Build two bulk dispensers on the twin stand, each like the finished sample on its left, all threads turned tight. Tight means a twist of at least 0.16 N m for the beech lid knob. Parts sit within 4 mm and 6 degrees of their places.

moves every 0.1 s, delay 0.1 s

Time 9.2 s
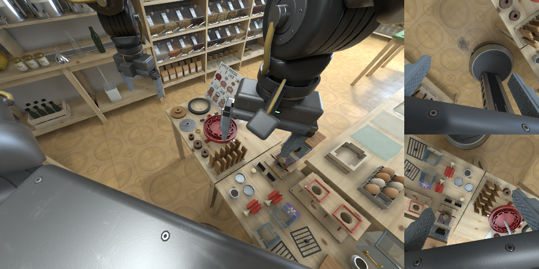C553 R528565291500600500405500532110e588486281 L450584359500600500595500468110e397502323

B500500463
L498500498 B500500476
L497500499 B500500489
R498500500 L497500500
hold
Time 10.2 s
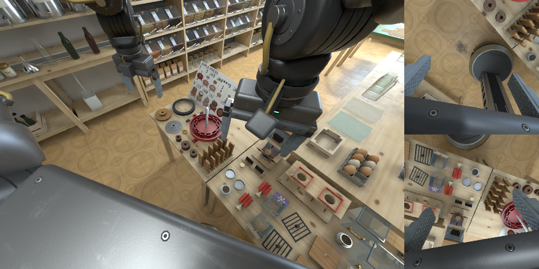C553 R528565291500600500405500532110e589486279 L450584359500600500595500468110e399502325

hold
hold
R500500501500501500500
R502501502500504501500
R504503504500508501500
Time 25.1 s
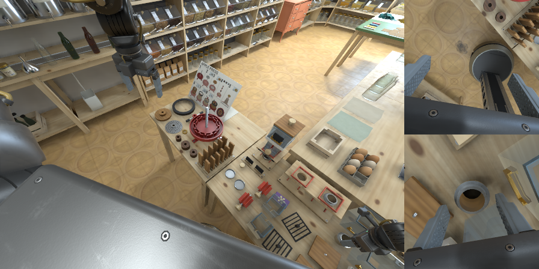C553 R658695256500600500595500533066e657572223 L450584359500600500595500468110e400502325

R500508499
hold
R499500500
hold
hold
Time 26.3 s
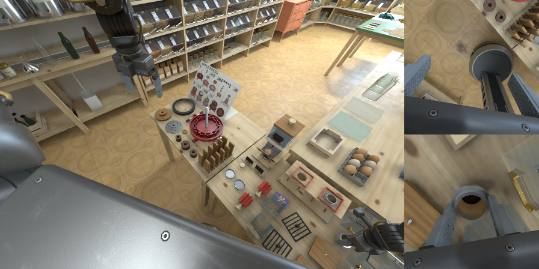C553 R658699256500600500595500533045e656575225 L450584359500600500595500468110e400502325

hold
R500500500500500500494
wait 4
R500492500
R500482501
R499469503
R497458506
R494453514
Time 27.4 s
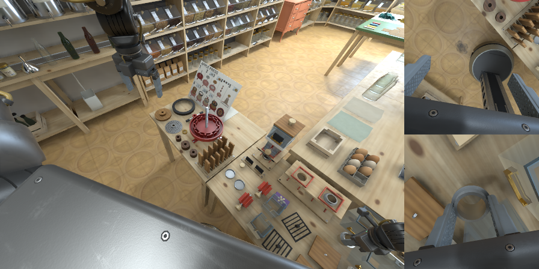C553 R657692256500600500595500533045e658570222 L450584359500600500595500468110e399502325

R491455522
R487461530
R484468537
R483476543
R481483546
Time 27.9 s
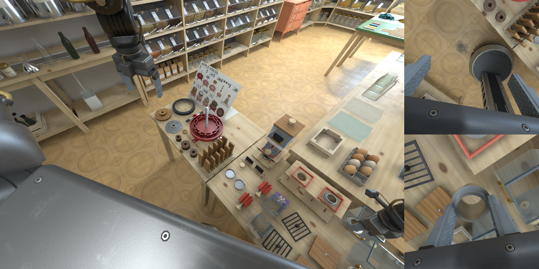C553 R652670269500600500595500533045e659561223 L450583359500600500595500468110e400502325

R480490547
R480495548
R480500548
R480504547
R480507547
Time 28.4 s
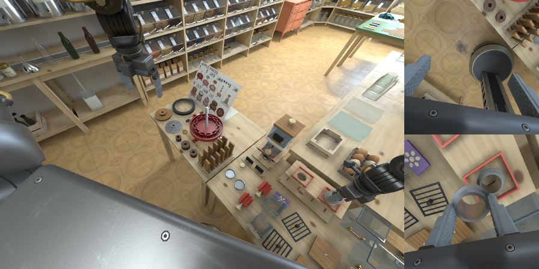C553 R642665294500600500595500533045e654561246 L450584359500600500595500468110e400502325

R480509547e476507546
R482511542
R485512535
R489511524
R494508515
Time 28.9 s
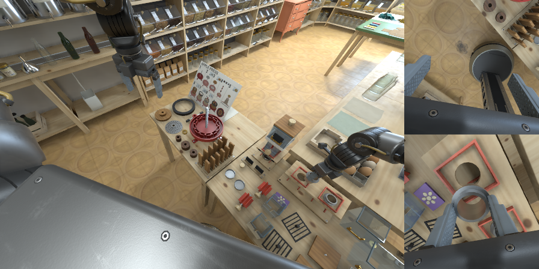C553 R632671317500600499595500533045e642567268 L450584358500600500595500468110e400502325

R498505506
hold
hold
R500499500
R500500500
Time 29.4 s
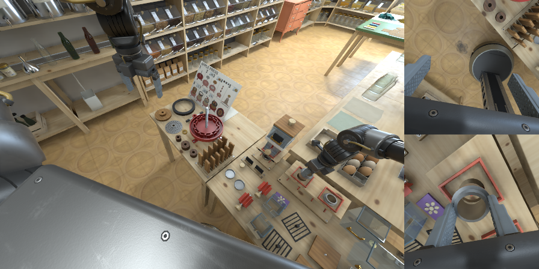C553 R630673321500600500595500533045e638569272 L450584359500600500595500468110e399502325

R500504500
R501509500
R501513500
R500514500
R500514500
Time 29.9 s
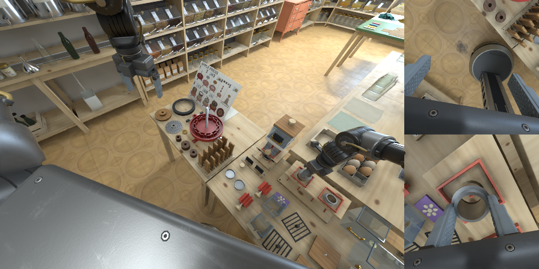C553 R630677321500600500595500533045e637571273 L450584359500600500595500468110e400502325

R500514500
R500512500
R499510500
R500506500
hold
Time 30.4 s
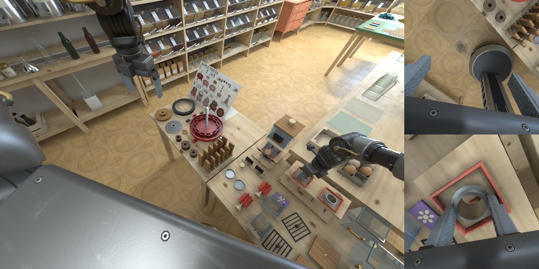C553 R630684321500600500595500533045e635576274 L450584359500600500595500468110e400502325

hold
R500500500500500500510
R500500500500500500506
hold
hold
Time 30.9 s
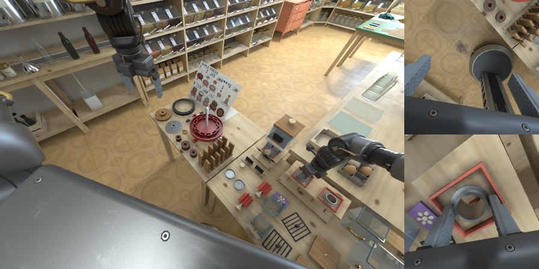C553 R630684322500600500595500532049e634576274 L450584359500600500595500468110e400502325

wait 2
R499492499
R498485498
R489479490
R477476480501499501500
R466487471503500501500
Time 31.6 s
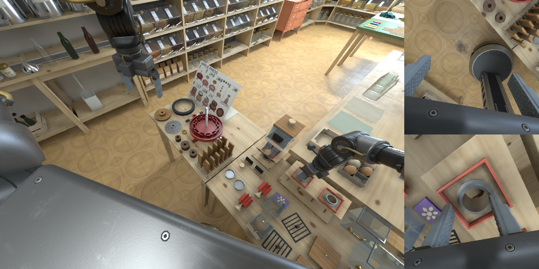C553 R627679318500600500595500532051e636573271 L450584358500600500595500468110e399502324

R458495471506500502500
R454501477508500503500
R452505482509500504500
R448506487510500505500e501513492
R445506490511500505500
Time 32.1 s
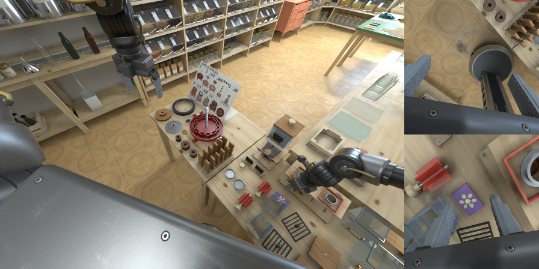C553 R603678306496599514595500532051e644575261 L450584358500600500595500468110e399502325

R444507496511500504500
R446509502511500504500
R447511509511499504500
R449513513511499504500
R451516517510500504500e475530512
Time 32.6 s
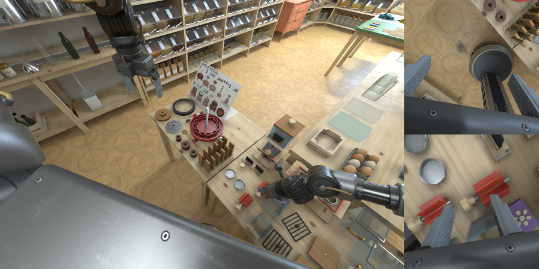C553 R575683307488594533594500533051e638587263 L450584359500600500595500468110e400502325

R454519520509500503500e471529514
R461522521506500502500
R469524519504500501500
R482521513
R493517506
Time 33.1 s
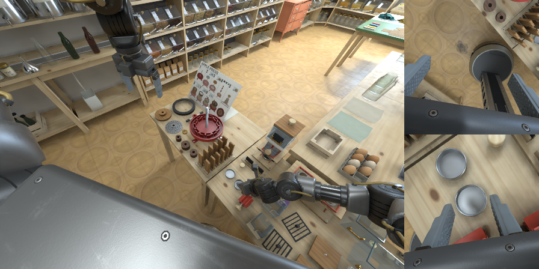C553 R554694317485589544594500533051e623601270 L450584359500600500595500468110e400502325

R499509502
hold
hold
hold
R500500500500500500523
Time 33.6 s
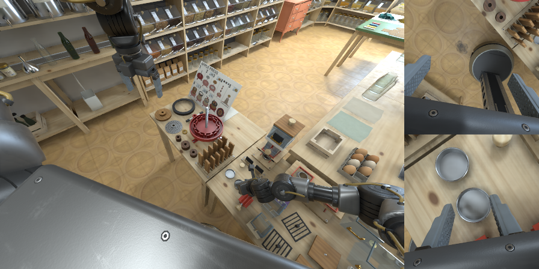C553 R553697318485588544594500533051e620604270 L450584359500600500595500468110e399502325

hold
hold
hold
hold
hold
R500501500
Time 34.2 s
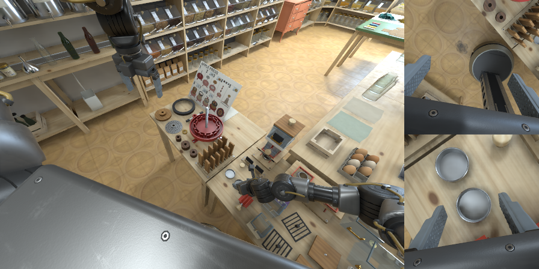C553 R553697318485588544594500533074e620604270 L450584359500600500595500468110e400502325

R500505500
R499510500
R499515499
R500518499
R501515500
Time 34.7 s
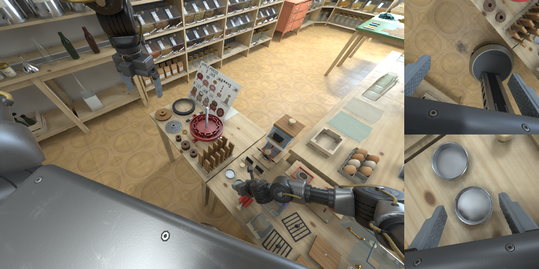C553 R552702317485588544594500533074e618606270 L450584359500600500595500468110e400502325

R500511500
hold
R500502500
R500500500
hold
hold
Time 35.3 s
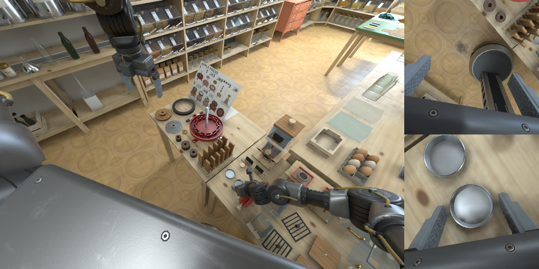C553 R553706317485588544594500533074e616609269 L450584359500600500595500468110e400502325

hold
R500500500500500500478
hold
hold
hold
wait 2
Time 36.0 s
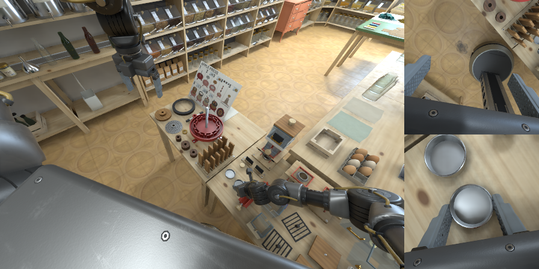C553 R553706317485588544594500533057e616609269 L450584359500600500595500468110e400502325

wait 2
R501491500
R502480501
R508466502
R515456503500502500500
R523452504500506500500
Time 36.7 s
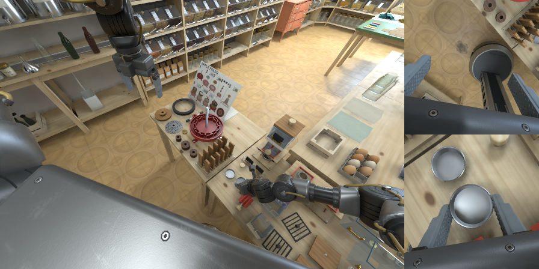C553 R555696318485588544595500532057e620605269 L450584359500600500595500468110e400502325

R530455503500510500500e525470498
R537457500500513500500
R540460496500516500500
R543465489500517500500
R545470482500518500500
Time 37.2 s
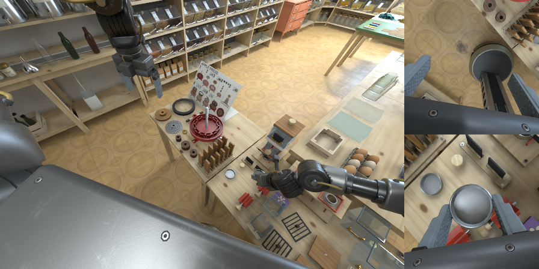C553 R573672318495588547599500511057e634590266 L450584359500600500595500468110e400502325

R544476474500520500500
R543482466499521500500e519481481
R541490461499521500500e517485479
R539498458499521499500e515492477
R537506456500521499500e513498472
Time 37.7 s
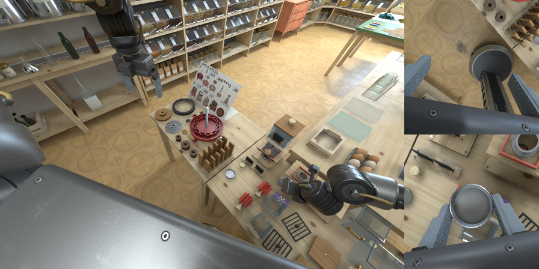C553 R596662302511588546597501474057e646579255 L450584359500600500595500468110e400502325

R537513455500521500500
R536522459500520500500
R536528465499519500500
R537533474499518500500
R539537484500517500500
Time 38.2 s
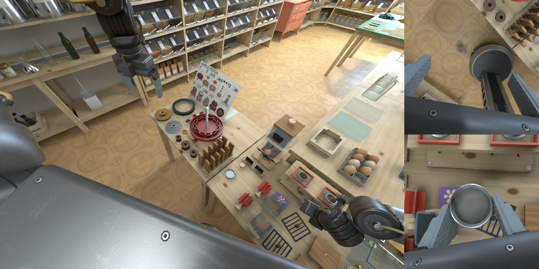C553 R615673281527589537581500441057e653581235 L450584359500600500595500468110e399502325

R539538496501515500500
R538538506501513500500e496510500
R536537513500509500500e494511511
R534535518500506500500e493512514
R529529518
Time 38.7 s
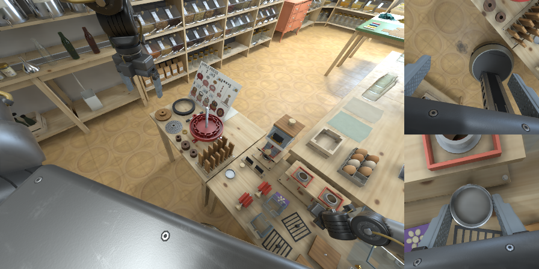C553 R636694282536588530565500424057e652587228 L450584359500600500595500468110e399502325

R523521516
R515514512
R510510509
R505505505
hold
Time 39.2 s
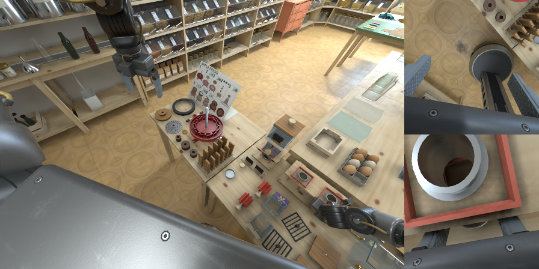C553 R646703289536588530563500423057e648592234 L450584359500600500595500468110e399502325

hold
hold
R500500500500500500510
R500500500500500500506
hold
hold
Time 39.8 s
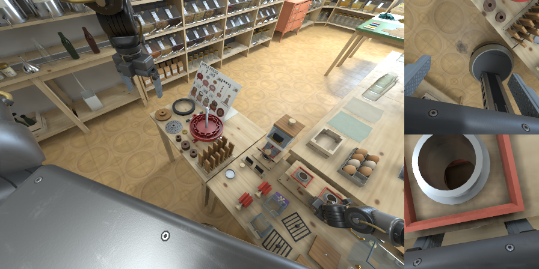C553 R646703289536588530563500423067e648592234 L450584359500600500595500468110e400502325

R499500499
R493500494
R486500489
R480500488
R477499492
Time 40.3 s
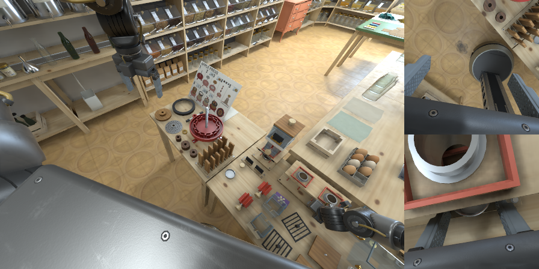C553 R642703286536588530563500423063e648592233 L450584359500600500595500468110e399502325

R477500503
R481500514
R492500518
R504500516
R510500513
